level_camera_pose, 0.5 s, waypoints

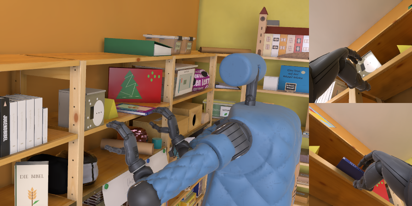R 20 364 1746, -88 -24 40, 22 -97 -10, 46, tips 16 15 123, 26 78 125, 6 78 124, -15 78 121. L -139 367 1385, -89 -20 41, -18 98 9, 78, tips 17 1 124, 28 -94 125, 6 -94 124, -17 -93 121. Camera 594, 1 17 99, 100 -6 0
R505591687412476540522403490046t500500500i500500500m500500500r500500500 L465592596411480541482598509078t500500500i500500500m500500500r500500500

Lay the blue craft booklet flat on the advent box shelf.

R491591693409489541510401495046 L465592596411480541482598508078
